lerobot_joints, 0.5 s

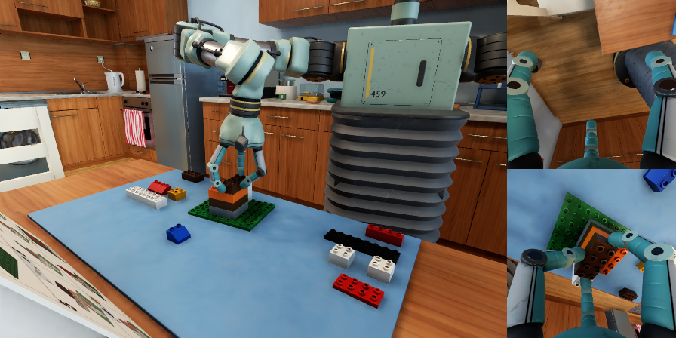R joints 103 57 -113 117 -123 100 -52, 426 -322 836, -2 -13 -99, -15 -98 14, 47, tips 0 -17 140, 37 11 145, -37 11 145. L joints 112 50 -96 95 -118 124 -87, 498 301 1009, 0 0 -100, 0 -100 0, 142, tips 0 82 147, 71 -41 147, -71 -41 147. Torso joints 275. Base. Camera 945 -98 1050, -90 -32 -31, -34 94 0
{"right_j1.pos": 102.9, "right_j2.pos": 56.5, "right_j3.pos": -112.8, "right_j4.pos": 117.2, "right_j5.pos": -123.2, "right_j6.pos": 100.1, "right_j7.pos": -52.4, "right_grip.pos": 33, "right_thumb_x.pos": 0.0, "right_thumb_y.pos": -17.2, "right_thumb_z.pos": 139.9, "right_index_x.pos": 36.8, "right_index_y.pos": 11.1, "right_index_z.pos": 144.6, "right_middle_x.pos": -37.5, "right_middle_y.pos": 11.1, "right_middle_z.pos": 144.9, "left_j1.pos": 111.9, "left_j2.pos": 49.6, "left_j3.pos": -95.9, "left_j4.pos": 94.8, "left_j5.pos": -118.0, "left_j6.pos": 123.6, "left_j7.pos": -87.4, "left_grip.pos": 100, "left_thumb_x.pos": 0.0, "left_thumb_y.pos": 82.0, "left_thumb_z.pos": 146.6, "left_index_x.pos": 71.1, "left_index_y.pos": -41.1, "left_index_z.pos": 146.5, "left_middle_x.pos": -71.1, "left_middle_y.pos": -41.0, "left_middle_z.pos": 146.5, "t1.pos": 275.3, "forward.pos": 0.0, "left.pos": 0.0, "turn_left.pos": 0.0}

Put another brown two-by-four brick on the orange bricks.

{"right_j1.pos": 102.9, "right_j2.pos": 56.9, "right_j3.pos": -112.7, "right_j4.pos": 117.4, "right_j5.pos": -123.1, "right_j6.pos": 100.1, "right_j7.pos": -52.4, "right_grip.pos": 56, "right_thumb_x.pos": 0.0, "right_thumb_y.pos": -42.6, "right_thumb_z.pos": 145.2, "right_index_x.pos": 49.9, "right_index_y.pos": 24.5, "right_index_z.pos": 145.6, "right_middle_x.pos": -48.3, "right_middle_y.pos": 23.8, "right_middle_z.pos": 145.9, "left_j1.pos": 112.0, "left_j2.pos": 49.8, "left_j3.pos": -95.9, "left_j4.pos": 95.1, "left_j5.pos": -118.0, "left_j6.pos": 123.7, "left_j7.pos": -87.2, "left_grip.pos": 100, "left_thumb_x.pos": 0.0, "left_thumb_y.pos": 82.0, "left_thumb_z.pos": 146.6, "left_index_x.pos": 71.1, "left_index_y.pos": -41.1, "left_index_z.pos": 146.5, "left_middle_x.pos": -71.1, "left_middle_y.pos": -41.0, "left_middle_z.pos": 146.5, "t1.pos": 275.4, "forward.pos": 0.0, "left.pos": 0.0, "turn_left.pos": 0.0}
